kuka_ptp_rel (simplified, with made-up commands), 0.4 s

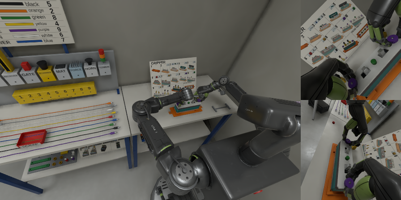R joints 56 47 -42 90 87 -81 -33, 518 -221 94, -2 0 -100, 42 91 -1, 19, tips 15 29 125, 24 63 125, 6 64 124, -10 41 58, -21 40 53. L joints 88 15 -91 95 53 -75 71, 518 -48 95, 0 0 -100, -97 25 0, 19, tips 14 -29 124, 23 -64 125, 6 -64 125, -9 -40 58, -21 -40 52. Torso joints 351. Base. Camera -40 387 815, 65 -24 -72, -29 -96 7

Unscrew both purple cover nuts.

R: PTP_REL {A1 7.59, A2 -7.42, A3 -4.62, A4 -16.32, A5 9.26, A6 -15.06, A7 -31.64}
R: GRIP(5.5)
R: SET_thumb({thumb_x -1.4, thumb_y -11.5, thumb_z 3.8})
R: SET_index({index_x 1.3, index_y 7.8, index_z 2.0})
R: SET_middle({middle_x 0.1, middle_y 5.4, middle_z 1.7})
R: SET_ring({ring_x 0.1, ring_y -0.6, ring_z 0.2})
R: SET_little({little_x -0.6, little_y -0.3, little_z -0.3})
L: PTP_REL {A1 -0.34, A2 -9.32, A3 0.27, A4 -7.56, A5 -1.02, A6 -19.19, A7 25.60}
L: GRIP(6.0)
L: SET_thumb({thumb_x -3.1, thumb_y 12.6, thumb_z 3.8})
L: SET_index({index_x 0.6, index_y -5.0, index_z 0.5})
L: SET_middle({middle_x 0.2, middle_y -6.4, middle_z 2.0})
L: SET_ring({ring_x 0.0, ring_y 0.4, ring_z 0.3})
L: SET_little({little_x -0.7, little_y 0.2, little_z 0.4})
SET_torso({t1 1.8})
